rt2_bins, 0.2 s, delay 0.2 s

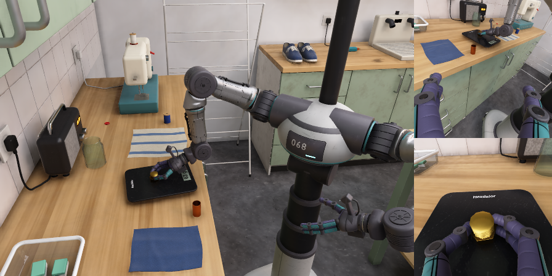R 340 -391 37, 77 -50 -40, -54 -84 0, 19, tips 0 -15 95, 8 14 96, -8 17 97. L 332 120 163, -4 -93 -36, -99 0 10, 83, tips 0 50 96, 8 -49 97, -8 -49 97. Camera 898 252 671, -68 -53 -51, -61 79 0

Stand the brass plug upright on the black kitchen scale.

0 128 129 134 129 129 128 189 128 126 128 128 130 128 128 130 128 128 128 128 128 128 128 0 128 128 128 128 128 128 128 128 128
